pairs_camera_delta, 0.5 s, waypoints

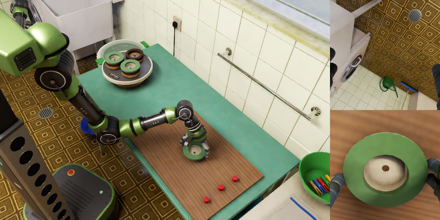R 142 184 1355, 0 68 73, -81 -43 40, 109, tips 0 -64 146, 12 62 146, -12 63 147. L -904 -497 1866, -11 26 96, -55 79 -28, 126, tips 0 75 145, 12 -74 147, -12 -74 147. Base. Camera 1981, 0 -68 -73

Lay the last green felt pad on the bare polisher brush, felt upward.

R: position x=+1 y=+0 z=-1 rotation rx=+0.1 ry=+0.1 rz=-0.1 grip=-22 thumb thumb_x=+0 thumb_y=+23 thumb_z=+1 index index_x=+0 index_y=-19 index_z=+1 middle middle_x=+0 middle_y=-18 middle_z=+1 | L: position x=-1 y=+0 z=+1 | base forward=-1 left=+0 turn_left=+0.0
